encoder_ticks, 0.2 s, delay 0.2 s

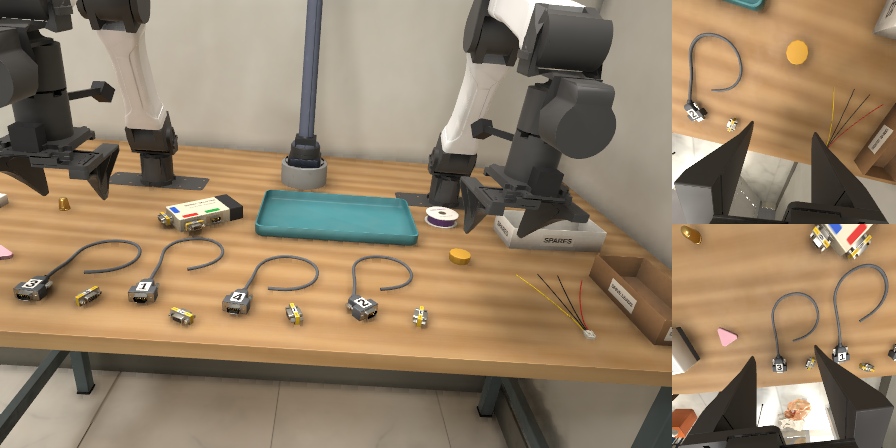R joints 2 25 77 80 91 -1, 391 -292 113, -3 -2 -100, -5 100 -2, 75. L joints 1 26 76 78 88 5, 404 283 107, 1 -4 -100, -6 100 -4, 75. Camera 988 41 375, -90 4 -43, 0 100 8
2072,2327,2920,2962,3086,2038,75,2060,2338,2917,2932,3044,2102,75

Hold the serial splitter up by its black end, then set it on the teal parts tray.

2153,2269,3015,2937,3118,1941,75,2153,2336,2935,2862,3042,2142,40
